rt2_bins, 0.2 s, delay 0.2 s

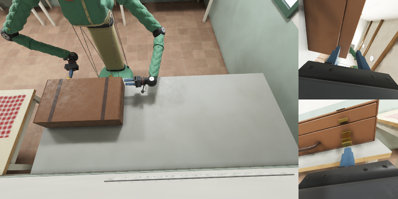R 461 -221 844, 99 1 -17, 1 -100 1, 0. L 604 317 938, 1 -100 0, 5 0 100, 49. Base. Camera 1229 510 1894, -44 -1 -90, 2 100 -2

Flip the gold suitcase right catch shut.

0 133 128 130 128 128 128 255 128 128 128 128 128 128 141 128 128 128
